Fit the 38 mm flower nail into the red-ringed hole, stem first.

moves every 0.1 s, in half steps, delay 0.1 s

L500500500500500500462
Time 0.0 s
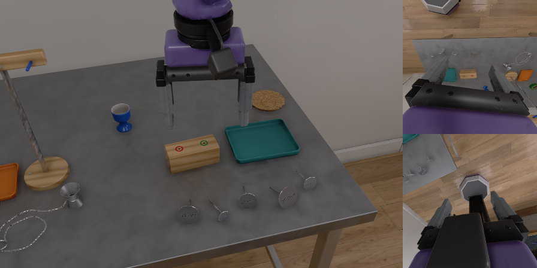C541 R607588365500600500600500503094e681519327 L502588355500600500400500497094e566509305

L505504504
L513510511
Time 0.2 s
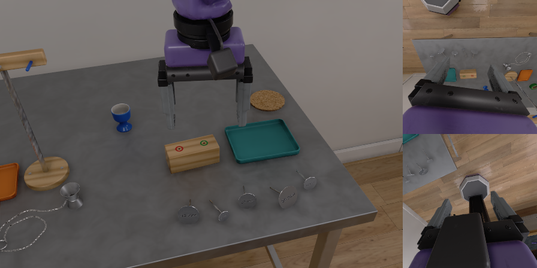C541 R607588365500600500600500503094e681519327 L502588355500600500400500497073e566509305

L525522525503500501500
L539540538504498500500
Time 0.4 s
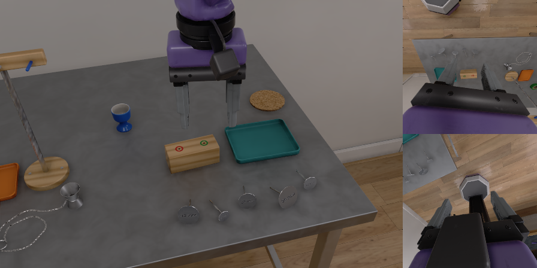C541 R607588365500600500600500503094e681519327 L503589356500600500400500497056e566509306

L549560549506498499500e502508512
L556580554506498499500e487504514
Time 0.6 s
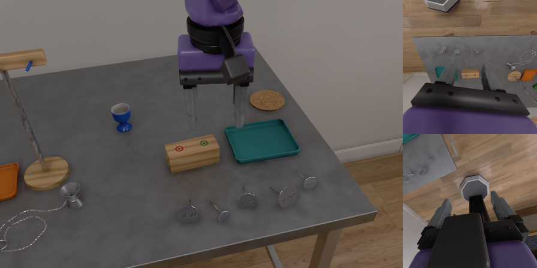C541 R607588365500600500600500503094e681519327 L507592359500600502400500496056e567510307

L553598553507498501500e480506522
L549610549507498501500e479514534
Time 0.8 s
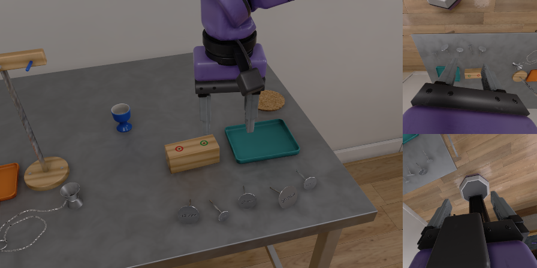C541 R607588365500600500600500503094e681519327 L512600364500600503400500495056e567511308

L542618541507500501500e471518540
L536622533507500501500
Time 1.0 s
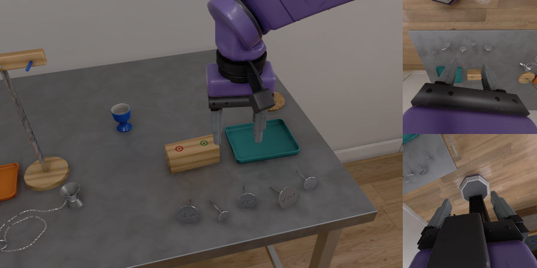C541 R607588365500600500600500503094e681519327 L516609368500600505400500495056e565512311

L528626528
L523628522506498499500
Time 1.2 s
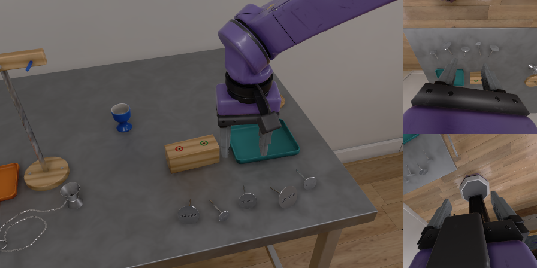C541 R607588365500600500600500503094e681519327 L519620371500600507400500495056e562514315

L517622518506498499500
L512612514
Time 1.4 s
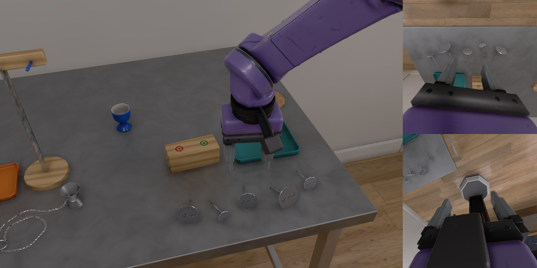C541 R607588365500600500600500503094e681519327 L521631373500600508400500495056e560518320

L509590509505500502500
L506566503
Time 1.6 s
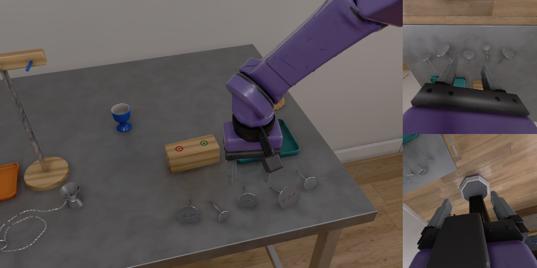C541 R607588365500600500600500503094e681519327 L522641375500600509400501494056e557522325

L504538503
hold
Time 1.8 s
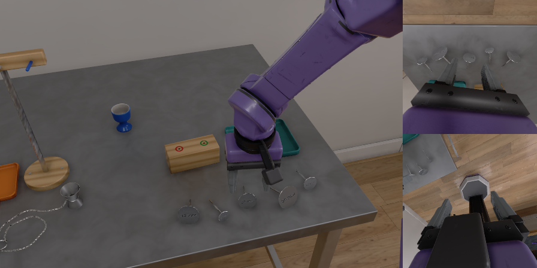C541 R607588365500600500600500503094e681519327 L522646375499600510400500494056e555525328

hold
hold
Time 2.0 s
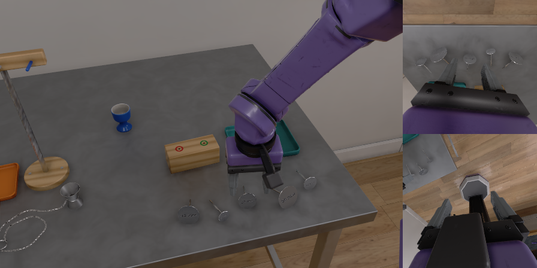C541 R607588365500600500600500503094e681519327 L522647375499599510400500494056e554526329

hold
L498506501e503506505
L498514501
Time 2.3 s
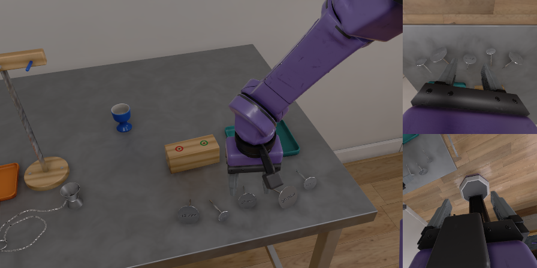C541 R607588365500600500600500503094e681519327 L522647375499599510400500494056e554526329

L499528503
L500538504
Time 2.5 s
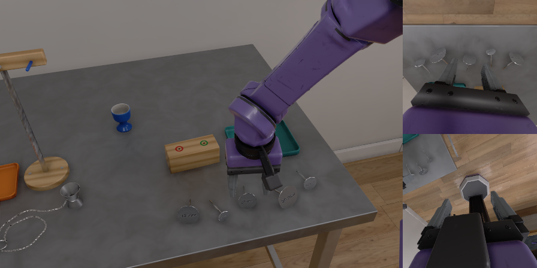C541 R607588365500600500600500503094e681519327 L522649375499599510400500494056e554526330

L500548504
L500550504
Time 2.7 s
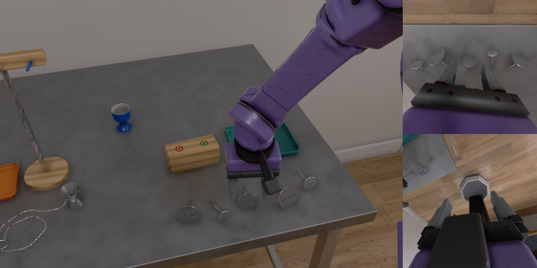C541 R607588365500600500600500503094e681519327 L522652376499599510400500494056e553528332

L500544504
L501536502
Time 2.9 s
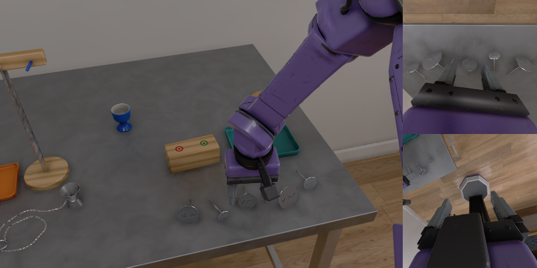C541 R607588365500600500600500503094e681519327 L522657376499599510400500494056e551531334

L501524502
L501514502
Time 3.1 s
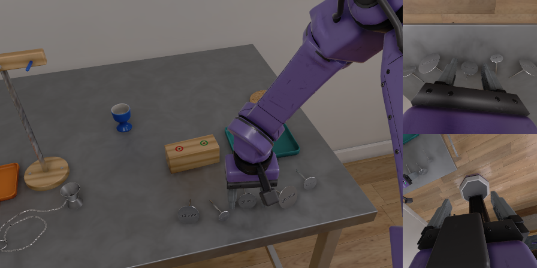C541 R607588365500600500600500503094e681519327 L522660376499599510400500494056e550533335

hold
L500502500
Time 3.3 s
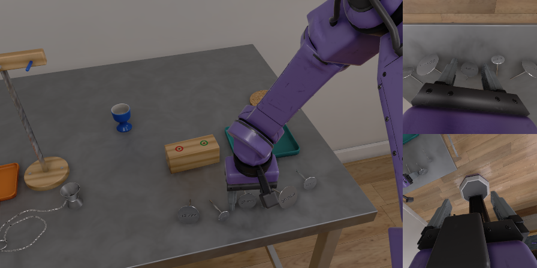C541 R607588365500600500600500503094e681519327 L522661376499599510400500494056e550534336

hold
hold
L500500500500500500460
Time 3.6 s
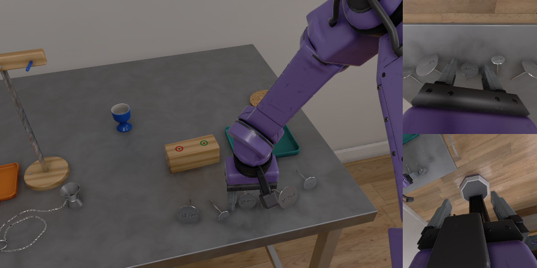C541 R607588365500600500600500503094e681519327 L522661376499599510400500494056e549535336

L500500500500500500460
L500500500500500500462
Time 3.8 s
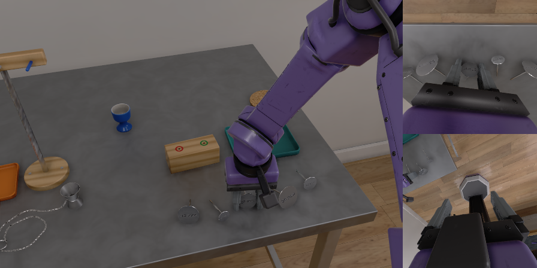C541 R607588365500600500600500503094e681519327 L522661376499599510400500494037e549535336

hold
hold
Le471494493
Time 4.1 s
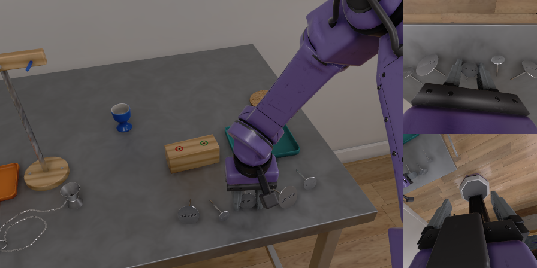C541 R607588365500600500600500503094e681519327 L522661376499599510400500494037e549535336

Le451490490
Le441488486
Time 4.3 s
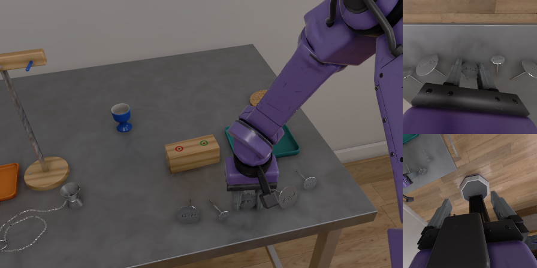C541 R607588365500600500600500503094e681519327 L522661376499599510400500494037e548534336

Le443492487
Le447494485
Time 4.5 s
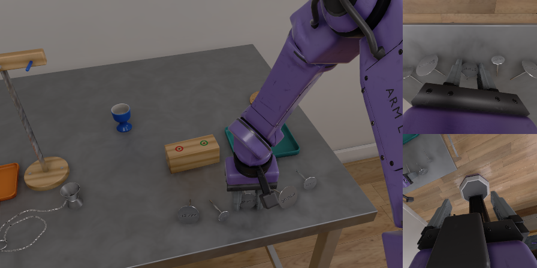C541 R607588365500600500600500503094e681519327 L522661376499599510400500494037e543533335

Le447498485
Le451500485
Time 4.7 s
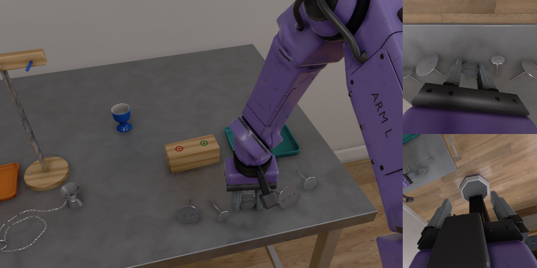C541 R607588365500600500600500503094e681519327 L522661376499599510400500494037e539533333

Le451500485
Le453502484
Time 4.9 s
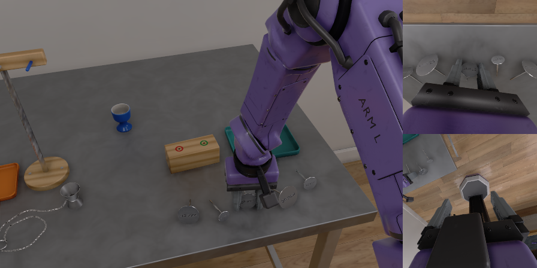C541 R607588365500600500600500503094e681519327 L522661376499599510400500494037e534533332

Le451504485
Le450506483
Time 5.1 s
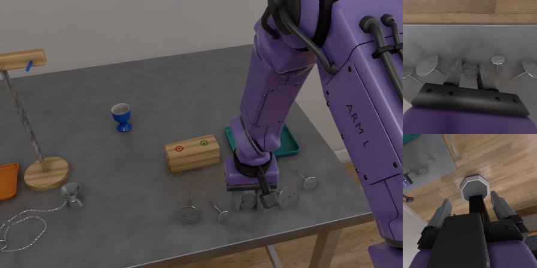C541 R607588365500600500600500503094e681519327 L522661376499599510400500494037e530533331

Le447508481
L500498500e449510480
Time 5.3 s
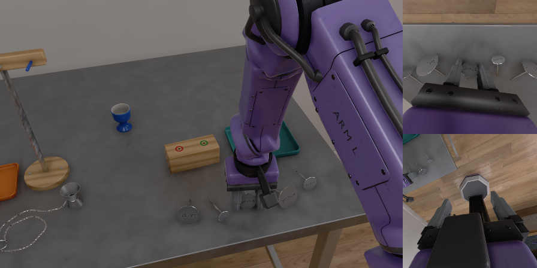C541 R607588365500600500600500503094e681519327 L522661376499599510400500494037e526533330

L500488500e461502478
L498474501
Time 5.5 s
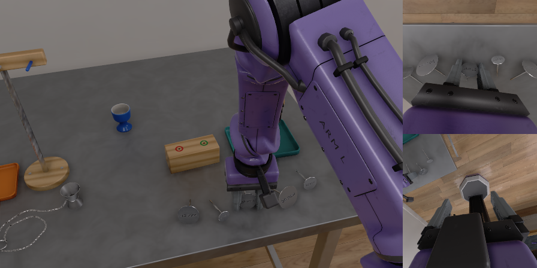C541 R607588365500600500600500503094e681519327 L522661376499599510400500494037e521534328

L496452502500506504500
L496434502501514511500
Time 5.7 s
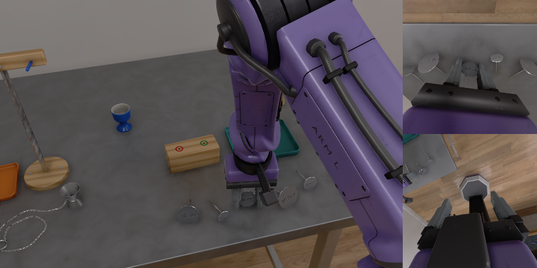C541 R607588365500600500600500503094e681519327 L522659377499599511400500494037e519534326

L490422507504530520500
L483420511504544529500
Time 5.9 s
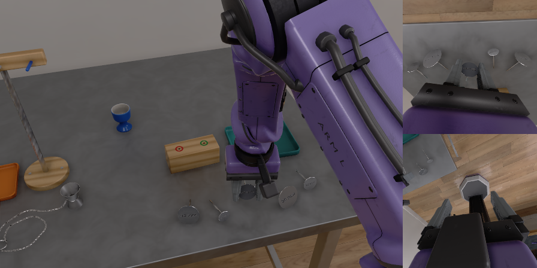C541 R607588365500600500600500503094e681519327 L522653377496599511400497499037e520530323

L473426521503556539500
L466436529500564547500
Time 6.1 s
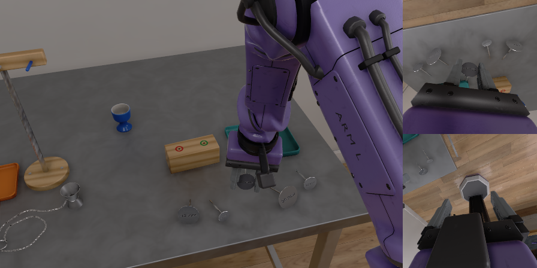C541 R607588365500600500600500503094e681519327 L520646378489598514402487513037e523525321

L455444540498568551500
L447450546495570555500
